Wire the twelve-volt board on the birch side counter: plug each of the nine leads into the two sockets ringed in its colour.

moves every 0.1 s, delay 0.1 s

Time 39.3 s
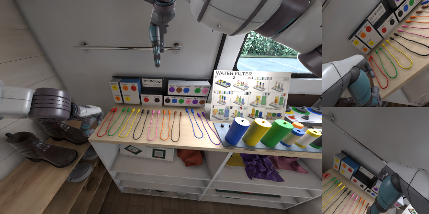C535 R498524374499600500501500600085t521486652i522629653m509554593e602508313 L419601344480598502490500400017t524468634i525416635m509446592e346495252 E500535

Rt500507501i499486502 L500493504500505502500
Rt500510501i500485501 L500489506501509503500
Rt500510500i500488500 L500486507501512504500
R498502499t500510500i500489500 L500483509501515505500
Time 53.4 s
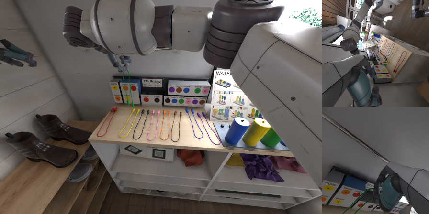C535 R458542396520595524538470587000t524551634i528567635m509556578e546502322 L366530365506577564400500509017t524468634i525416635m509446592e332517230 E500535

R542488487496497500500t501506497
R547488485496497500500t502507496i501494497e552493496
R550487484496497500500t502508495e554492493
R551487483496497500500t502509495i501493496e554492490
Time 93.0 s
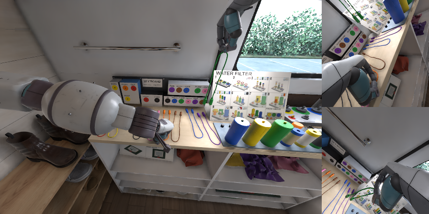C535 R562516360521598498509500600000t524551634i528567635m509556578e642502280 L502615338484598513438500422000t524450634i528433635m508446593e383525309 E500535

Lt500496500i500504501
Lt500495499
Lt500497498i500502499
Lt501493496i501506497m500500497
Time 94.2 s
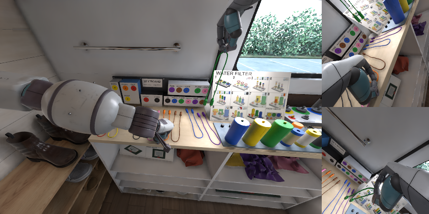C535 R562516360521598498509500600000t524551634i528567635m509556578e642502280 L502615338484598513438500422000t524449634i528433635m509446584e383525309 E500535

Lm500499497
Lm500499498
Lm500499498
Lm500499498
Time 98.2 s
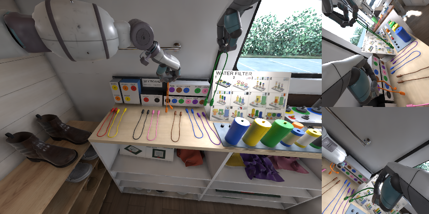C535 R562516360521598498509500600000t524551634i528567635m509556578e642501280 L511556386498592539402506481000t524450635i528434636m509444578e388505306 E500535

L503489514510500499500t501494496i501505497
L502487511508500499500
L500485507
L500483502i501505498
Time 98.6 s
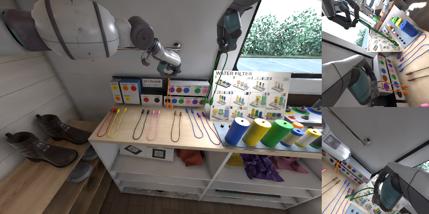C535 R562516360521598498509500600000t524551634i528567635m509556578e642502280 L512551392499587550402509482000t524450634i528434636m509444578e388503306 E500535

L500484500
L500487500
L500492500
hold
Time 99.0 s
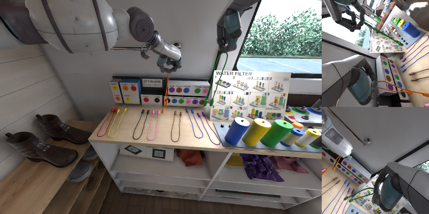C535 R562516360521598498509500600000t524551634i528567635m509556578e642502280 L512545392499586550402509482000t524450634i528434636m509444578e389500305 E500535

hold
hold
hold
hold
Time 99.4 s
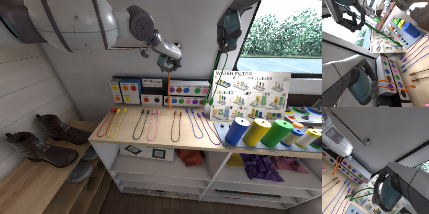C535 R562516360521598498509500600000t524551634i528567635m509556578e642502280 L512545392499586550402509482000t524450634i528434636m509444578e389500305 E500535

hold
hold
hold
hold
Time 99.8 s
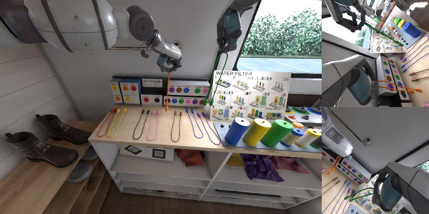C535 R562516360521598498509500600000t524551634i528567635m509556578e642502280 L512545392499586550402509482000t524450634i528434636m509444578e389500305 E500535

hold
L499499500499495499500
L497499501498489497500
L494499501498487496500e499493496
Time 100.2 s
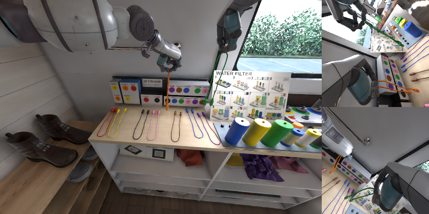C535 R562516360521598498509500600000t524551634i528567635m509556578e642502280 L511544392497587549404511475000t524450634i528434636m509444578e389498305 E500535

L490500501498487496500e496495495
L486500502498487496500e493497494
L482500502498486496500
L478501502498486496500
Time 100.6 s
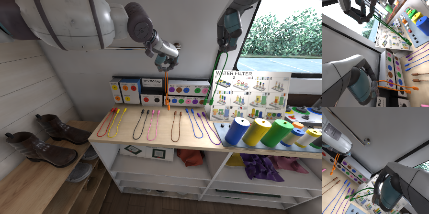C535 R562516360521598498509500600000t524551634i528567635m509556578e642501280 L507544393494589546410515459000t524450634i528434636m509444578e387497303 E500535

L476500502499487496500
L471499503499487496500
L467500504499487496500e481504488
L464500504499487496500e480507488
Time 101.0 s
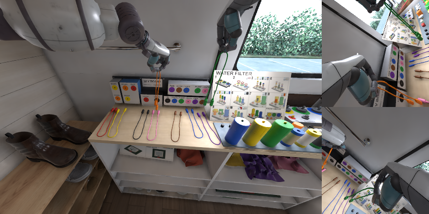C535 R562516360521598498509500600000t524551634i528567635m509556578e641501280 L496544394490590543420519443000t524450634i528434636m509444578e382496299 E500535

L462501504500487496500
L461501504500487496500
L462500504500487496500
L465499504500486496500
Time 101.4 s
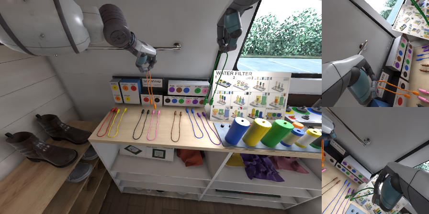C535 R562516360521598498509500600000t524551634i528567635m509556578e642502280 L481545395488591540433523429000t524450634i528434636m509444578e374498293 E500535

L468500504500486496500e485506489
L472500503501487496500t501493496i501505497
L475500503501487496500
L479500502501487496500
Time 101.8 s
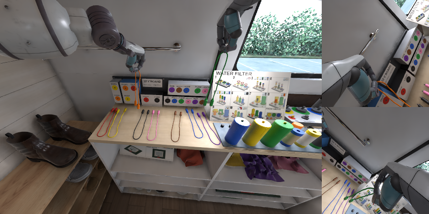C535 R562516360521598498509500600000t524551634i528567635m509556578e642502280 L468545397487591538449527418000t524450634i528434636m509444578e367501289 E500535

L482500502501486496500
L487500501502486496500
L491500501502487496500
L495500501502487496500t501492496i501506497
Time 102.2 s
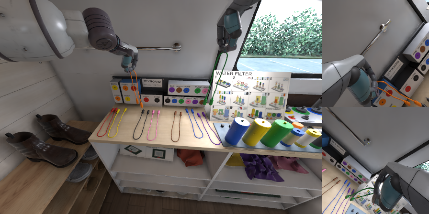C535 R562516360521598498509500600000t524551634i528567635m509556578e642502280 L461545397485592537468531411000t524450634i528434636m509444578e365501287 E500535

L498500501502487497500t501493497i501504498e506501507
L500500500502487497500t501493496i501505497
L501501500502487497500
L500506500
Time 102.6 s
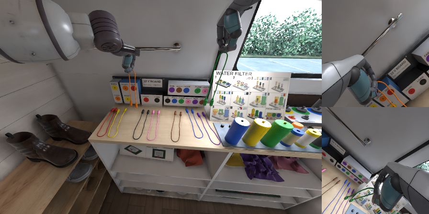C535 R562516360521598498509500600000t524551634i528567635m509556578e642502280 L460545398483591537489536407000t524450635i528434636m509444578e368501289 E500535

L500513499501497500500
L500520499
L500524497499500500500
L499521491494500501500
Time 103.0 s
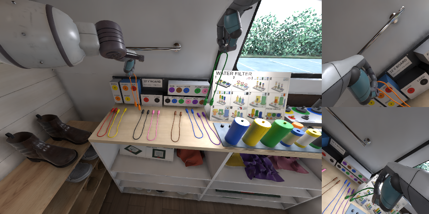C535 R562516360521598498509500600000t524551634i528567635m509556578e642502280 L460552397483591537492536407000t524450635i528434636m509444578e368503291 E500535

L499516485490500501500
L500508487e498502499
L500503494497500500500e499503500
hold
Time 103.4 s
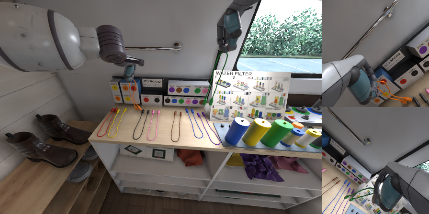C535 R562516360521598498509500600000t524551634i528567635m509556578e641501280 L459557392482594529491528404000t524450635i528434636m509444578e368503291 E500535

L500500501499500500500
hold
hold
L499505490494500500500
